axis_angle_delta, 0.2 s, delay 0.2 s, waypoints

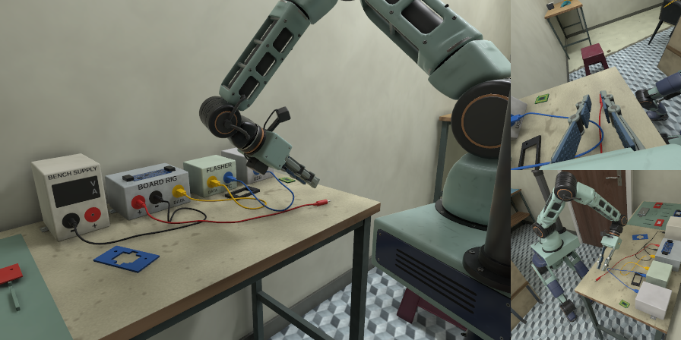R 406 88 77, 14 -78 -61, -98 -18 0, 24. Camera -280 525 340, 88 -39 -28, -42 -91 -4

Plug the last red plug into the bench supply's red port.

position: -0.7 -2.8 -3.1; rotation: 0.00 0.00 -1.00 9.8
